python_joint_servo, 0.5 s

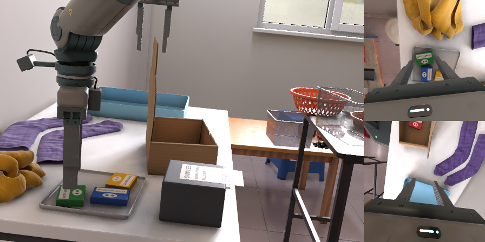R joints 98 47 -116 94 -86 69 -55, 635 -334 244, 0 0 -100, 98 17 0, 60. L joints 78 23 -115 66 91 -58 59, 693 194 56, 0 0 -100, 23 -97 0, 78. Torso joints 880. Camera 463 955 374, 5 -97 -25, -99 -8 9
right.servo_j([1.705, 0.824, -2.026, 1.640, -1.503, 1.204, -0.961])
right.gripper.move(0.060)
left.servo_j([1.357, 0.396, -2.011, 1.156, 1.589, -1.007, 1.029])
left.gripper.move(0.078)
torso.move(0.880)

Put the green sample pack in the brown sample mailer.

left.servo_j([1.294, 0.366, -2.000, 1.075, 1.577, -0.978, 0.995])
